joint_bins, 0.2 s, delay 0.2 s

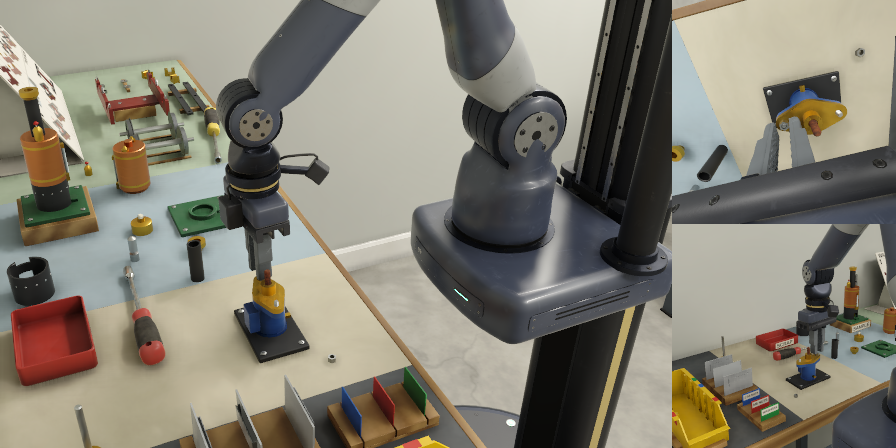R joints 5 32 106 0 43 171, 430 -32 952, -1 0 -100, -8 100 0, 15. Torso joints 563. Base. Camera 667 758 1519, -35 -78 -52, -91 40 0

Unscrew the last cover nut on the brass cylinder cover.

128 129 127 128 128 128 35 128 128 128 128
